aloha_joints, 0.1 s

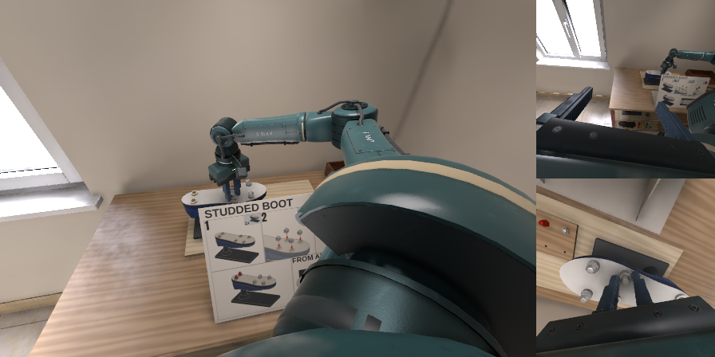R joints 80 68 -91 90 -94 79 -148, 464 -412 177, 1 1 -100, 17 98 1, 24. L joints 5 78 68 124 -52 91 -2, 266 311 600, 64 -62 -45, -74 -66 -13, 110. Torso joints 489. Base. Head -54 38. Camera 80 -70 630, 46 -64 -62, -81 -59 0
[0.095, 1.358, 1.189, 2.161, -0.906, 1.592, -0.030, 1.00, 1.389, 1.186, -1.581, 1.573, -1.634, 1.382, -2.574, 0.22, 0.489, 0.000, 0.000, 0.000, -0.943, 0.663]

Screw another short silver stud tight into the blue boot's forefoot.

[0.095, 1.358, 1.189, 2.161, -0.906, 1.592, -0.030, 1.00, 1.389, 1.186, -1.580, 1.572, -1.634, 1.383, -2.583, 0.22, 0.489, 0.000, 0.000, 0.000, -0.943, 0.663]
